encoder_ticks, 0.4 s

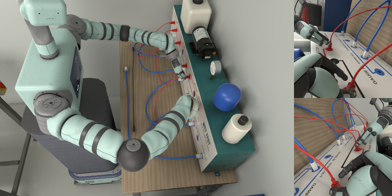R joints 88 56 -89 88 119 -35 -52, 586 -109 212, 47 1 -88, -2 100 0, 12, tips 13 22 104, 13 57 105, 6 37 61. L joints 54 37 -35 94 81 -71 -31, 586 81 212, 58 3 -81, -4 100 1, 11, tips 13 -23 104, 13 -56 106, 5 -36 61. Torso joints 294. Base. Camera 336 -593 1011, 5 57 -82, 100 -8 0
3049,2686,1040,3054,3404,1648,1461,12,13,22,104,13,57,105,6,37,61,2664,2467,1646,3112,2968,1235,1693,11,13,-23,104,13,-56,106,5,-36,61,294,0,0,2048

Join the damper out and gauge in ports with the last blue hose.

3163,2803,928,3302,3229,1733,1686,12,13,22,104,13,57,105,5,37,62,2618,2539,1658,3349,2960,1146,1886,11,13,-23,104,13,-56,106,5,-36,62,295,0,0,2048
